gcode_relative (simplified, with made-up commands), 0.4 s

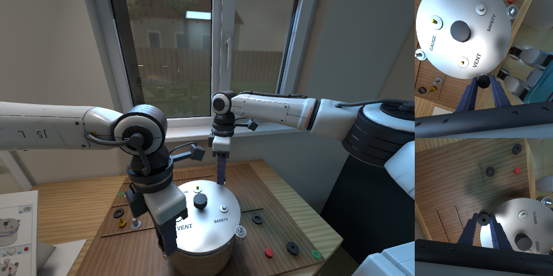R 548 -88 188, -1 0 -100, -96 27 1, 32. L 355 67 187, 0 0 -100, -80 -59 0, 32. Base. Camera 162 -8 514, 91 -7 -41, -8 -100 0

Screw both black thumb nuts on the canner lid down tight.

T1 G91 G1 X0.1 Y0.0 Z-1.1 A0.0 B0.0 C-47.8 S22.6
T2 G91 G1 X-0.3 Y-0.2 Z-0.1 A0.0 B0.0 C-47.7 S23.0
